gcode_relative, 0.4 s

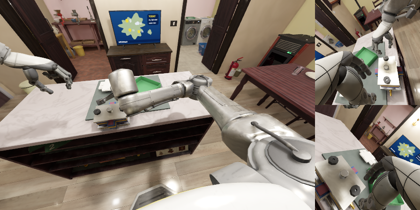R 558 28 184, 14 -1 -99, 96 24 14, 46, tips 14 20 134, 26 82 135, 6 82 135, -11 43 72. L 593 247 300, 0 0 -100, -37 93 0, 45, tips 14 -20 134, 26 -81 135, 6 -81 135, -11 -44 72. Base. Head -19 46. Camera 133 -24 562, 66 -22 -72, -32 -95 0

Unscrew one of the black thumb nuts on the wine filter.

T1 G91 G1 X0.0 Y0.0 Z0.0 A0.0 B0.0 C0.0 S46.3
T2 G91 G1 X-2.4 Y-14.2 Z-18.9 A0.4 B-0.2 C-16.6 S44.9
